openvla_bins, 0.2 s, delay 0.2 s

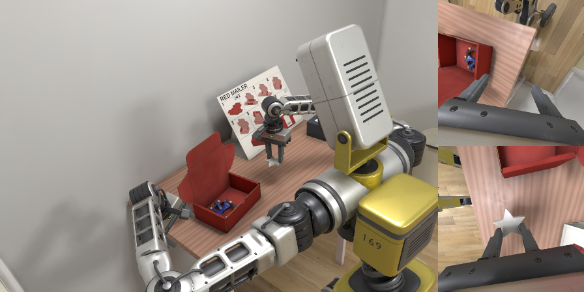R 208 43 1256, 13 84 52, -80 -22 56, 36. L -112 246 1003, 36 57 73, -51 78 -36, 89. Base. Camera 843, -12 -84 -53

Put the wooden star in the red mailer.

93 146 112 129 131 129 67 128 128 128 128 128 128 207 128 128 128
